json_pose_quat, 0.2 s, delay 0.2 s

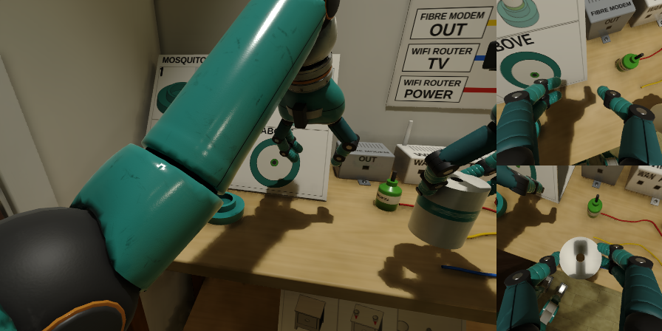R 507 -110 125, 42 24 -88, 51 -86 0, 49, tips 0 -33 145, 12 32 146, -12 35 147. L 590 54 107, 50 -11 -86, -21 -98 1, 53, tips 0 36 145, 12 -34 147, -12 -34 146. Head 20 24. Camera 195 32 258, 86 31 -41, 34 -94 0
{"right": {"position": [0.507, -0.110, 0.125], "rotation": [0.063, -0.935, -0.254, -0.241], "gripper": 0.049, "thumb": [0.000, -0.033, 0.145], "index": [0.012, 0.032, 0.146], "middle": [-0.012, 0.035, 0.147]}, "left": {"position": [0.590, 0.054, 0.107], "rotation": [0.030, 0.960, -0.099, 0.262], "gripper": 0.053, "thumb": [0.000, 0.036, 0.145], "index": [0.012, -0.034, 0.147], "middle": [-0.012, -0.034, 0.146]}, "head": [0.349, 0.423]}

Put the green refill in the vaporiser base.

{"right": {"position": [0.506, -0.110, 0.125], "gripper": 0.034, "thumb": [0.000, 0.003, 0.130], "index": [0.012, 0.004, 0.137], "middle": [-0.012, 0.006, 0.138]}, "left": {"position": [0.622, -0.034, 0.105], "rotation": [0.055, 0.947, -0.181, 0.258], "thumb": [0.000, 0.035, 0.145], "index": [0.012, -0.034, 0.146]}}
